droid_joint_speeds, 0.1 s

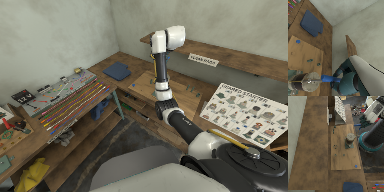R joints 49 2 102 -10 -106 -26, 571 -297 400, 12 -39 -91, 98 18 5, 0, tips 15 36 125, 16 58 126, 7 45 62, -10 43 56, -22 42 51. Torso joints 426. Base. Head -15 50. Camera 69 -23 724, 62 -17 -77, -27 -96 0

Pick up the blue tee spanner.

[-0.06, 0.24, 0.17, 0.63, -0.07, -0.20, 1.00, 0.000, 0.000, 0.000, 0.000, 0.000, 0.000, 0.000, 0.000, 0.000, 0.000, 0.000, 0.000, 0.000, 0.000, 0.000, 0.000, 0.000, 0.000, 0.00, 0.00, 0.00]
